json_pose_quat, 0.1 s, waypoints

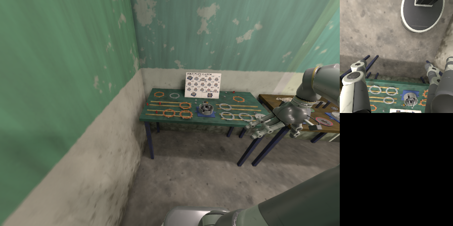R 416 -341 288, 0 0 -100, 0 100 0, 152, tips 0 -93 176, 30 124 157, 0 90 178, -30 124 157. Base. Camera 25 159 722, 78 2 -63, 3 -100 0
{"arm": {"position": [0.416, -0.341, 0.288], "rotation": [0.001, 0.000, 1.000, 0.000], "gripper": 0.152, "thumb": [0.000, -0.093, 0.176], "index": [0.030, 0.124, 0.157], "middle": [0.000, 0.090, 0.178], "ring": [-0.030, 0.124, 0.157]}, "base": [0.000, 0.000, 0.000]}

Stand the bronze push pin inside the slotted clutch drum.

{"arm": {"position": [0.417, -0.341, 0.287], "rotation": [0.000, 0.000, 1.000, 0.000], "thumb": [0.000, -0.092, 0.176], "index": [0.030, 0.126, 0.157], "ring": [-0.030, 0.126, 0.157]}, "base": [0.066, -0.001, -0.038]}
